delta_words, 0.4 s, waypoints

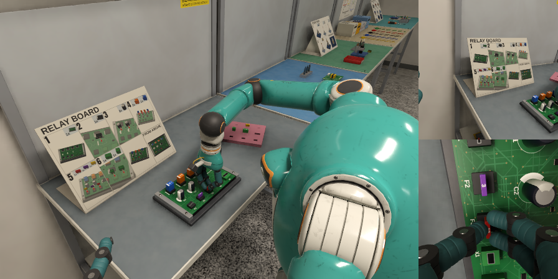R -6 606 649, -5 100 2, -74 -5 67, 0, tips 0 -9 145, 12 7 146, -12 8 146. L -218 338 202, -37 7 93, 92 -6 38, 126, tips 0 75 145, 12 -74 147, -12 -74 147. Base. Camera 664, 0 55 84, 100 1 0

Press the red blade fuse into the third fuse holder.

R right 1 down 7 away 1 tipright 1t500516492i500488494m500488494 L right 0 B500500500
